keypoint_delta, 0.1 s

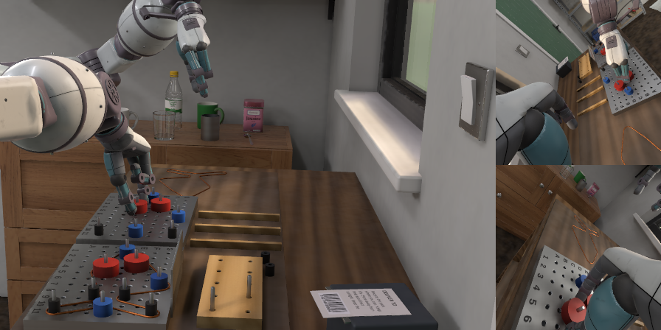R -204 410 1259, 20 98 -3, 32 -4 95, 20, tips 21 29 153, 23 84 155, 9 55 79. L -104 220 1537, 21 98 2, -26 3 97, 46, tips 21 -13 152, 22 -103 153, 9 -54 93. Camera 463, 1 25 97, 100 -4 0

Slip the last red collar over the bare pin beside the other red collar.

R500502500499499496502499504t500499500i500501500m500500500 L500500500499500504501499495t499500500i500500500m500500500
